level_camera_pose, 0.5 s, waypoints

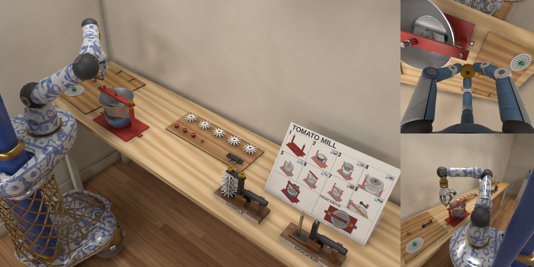R -486 966 1632, 1 100 1, -58 0 81, 23, tips 0 -19 145, 18 10 146, -16 10 145. Base. Camera 1987, 0 63 78, 100 0 0
R379741658501600501442500581023t500500500i500500500m500500500 B500500500

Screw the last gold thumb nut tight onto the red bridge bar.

R380743653501600500436501577009t500512495i482490490m517492492
